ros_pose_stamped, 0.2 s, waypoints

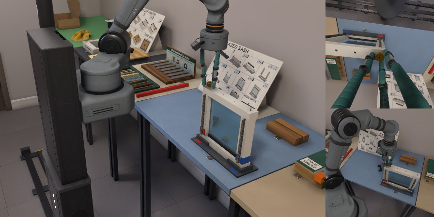R 464 -84 261, 0 0 -100, -76 64 0, 34. Base. Camera -296 -1056 769, 44 77 -45, 87 -49 1
pose: {position: {x: 0.4637, y: -0.0843, z: 0.2611}, orientation: {x: -0.422, y: 0.907, z: -0.001, w: 0.001}}
gripper: {position: 0.0338}
base: {forward: 0.0000, left: 0.0000, turn_left: 0.000}

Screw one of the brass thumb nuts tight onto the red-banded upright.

pose: {position: {x: 0.4637, y: -0.0843, z: 0.2611}, orientation: {x: -0.461, y: 0.887, z: -0.001, w: 0.001}}
gripper: {position: 0.0218}
base: {forward: 0.0000, left: 0.0001, turn_left: 0.000}
